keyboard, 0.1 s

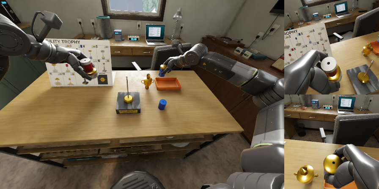R 149 325 540, -52 85 6, 14 2 99, 32, tips 15 22 124, 22 68 125, 4 70 126, -12 63 122, -28 65 109. L -207 233 346, 45 89 7, 14 0 -99, 50, tips 15 -15 124, 21 -80 125, 4 -81 125, -12 -75 122, -27 -77 110. Base. Camera 470, 4 71 70, 100 -5 0

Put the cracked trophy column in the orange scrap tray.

R> d9 f19 w8 x15 L> x15
